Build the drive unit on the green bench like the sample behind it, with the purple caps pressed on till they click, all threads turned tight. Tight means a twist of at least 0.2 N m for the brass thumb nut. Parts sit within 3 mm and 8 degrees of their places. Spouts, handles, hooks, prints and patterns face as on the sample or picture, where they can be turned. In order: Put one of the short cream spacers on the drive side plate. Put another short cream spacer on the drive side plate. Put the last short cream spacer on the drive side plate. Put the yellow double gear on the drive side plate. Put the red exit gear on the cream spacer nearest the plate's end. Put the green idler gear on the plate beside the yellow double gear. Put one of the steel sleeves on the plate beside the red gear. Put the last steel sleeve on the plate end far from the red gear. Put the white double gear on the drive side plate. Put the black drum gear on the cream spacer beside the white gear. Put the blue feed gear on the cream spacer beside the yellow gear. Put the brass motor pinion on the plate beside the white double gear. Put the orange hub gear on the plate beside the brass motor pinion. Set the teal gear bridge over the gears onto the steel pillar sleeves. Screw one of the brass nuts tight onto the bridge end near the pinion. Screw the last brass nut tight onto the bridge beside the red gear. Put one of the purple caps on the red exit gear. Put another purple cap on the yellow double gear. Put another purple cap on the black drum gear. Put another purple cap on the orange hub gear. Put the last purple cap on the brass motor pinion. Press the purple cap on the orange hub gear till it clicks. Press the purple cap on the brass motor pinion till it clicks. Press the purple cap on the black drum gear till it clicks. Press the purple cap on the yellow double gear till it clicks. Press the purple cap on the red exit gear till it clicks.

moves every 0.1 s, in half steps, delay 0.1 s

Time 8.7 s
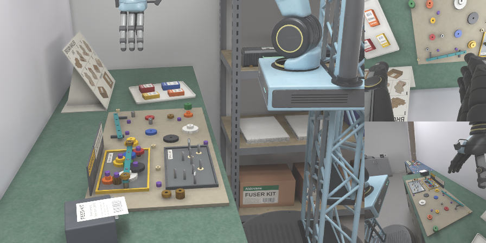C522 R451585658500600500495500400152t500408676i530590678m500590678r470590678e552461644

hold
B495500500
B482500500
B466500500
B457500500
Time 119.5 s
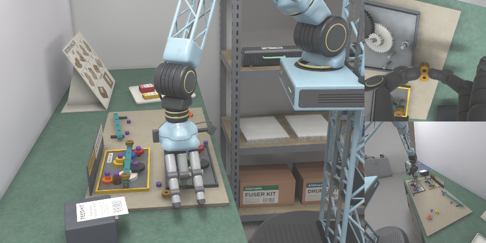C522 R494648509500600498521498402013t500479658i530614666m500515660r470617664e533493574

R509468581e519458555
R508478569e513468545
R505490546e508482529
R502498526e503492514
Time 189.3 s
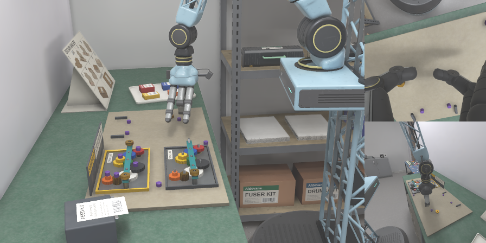C522 R493645630499600496485496401030t500472658i530622659m500526660r470625657e544472622

R441516585502442500500
R448520573502450500500
R463516552500466502500
R480510527500480502500e485514519
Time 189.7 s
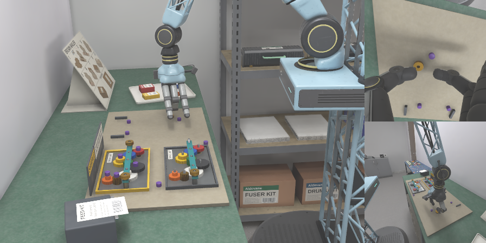C522 R482649647502600496524496403030t500472658i530622659m500526660r470625657e537478636

R491504512
hold
hold
hold
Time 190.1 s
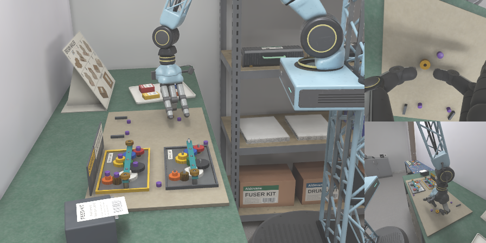C522 R480650649501600496530496405030t500472658i530622659m500526660r470625657e535480639

hold
hold
R502500498
R502500496
hold
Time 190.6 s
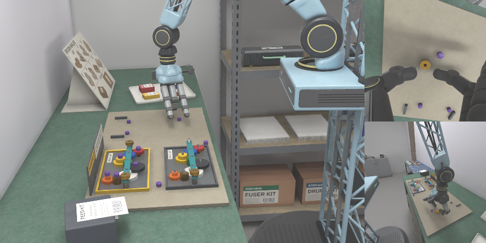C522 R480649649501600497530496405030t500472658i530622659m500526660r470625657e535480639

hold
hold
R498506498
R498514498
R500522498
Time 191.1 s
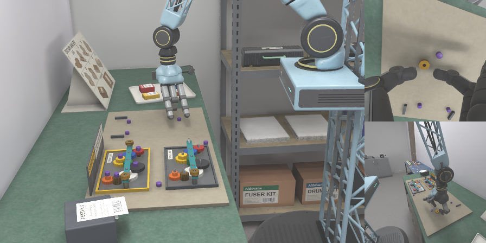C522 R480650648501600497530497405030t500472658i530622659m500526660r470625657e535480638

R500524500
R500522500
R500518500
R500512500
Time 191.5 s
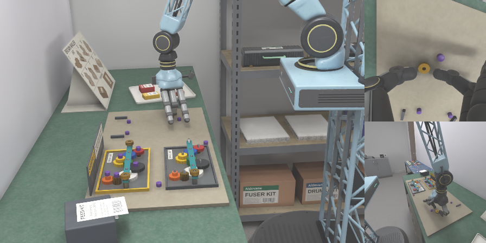C522 R480655648501600497530496405030t500472658i530622659m500526660r470625657e531483639

R500506500
hold
hold
hold
